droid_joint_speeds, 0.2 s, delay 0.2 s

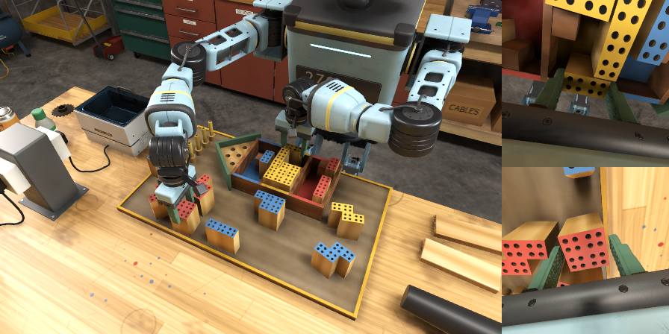R joints 105 24 -103 54 -82 80 -65, 622 -235 91, 0 0 -100, 100 8 0, 64. L joints 103 3 -98 114 86 -83 -68, 274 -58 93, -1 -1 -100, 0 -100 1, 54. Torso joints 489. Base. Camera 1028 187 800, -63 -33 -71, -45 89 -2

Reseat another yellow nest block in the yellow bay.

[0.00, 0.00, 0.00, 0.00, 0.00, 0.00, 0.00, 0.42, 0.00, -0.03, 0.00, -0.04, 0.00, 0.00, -0.01, 0.61, 0.000, 0.000, 0.000, 0.00]
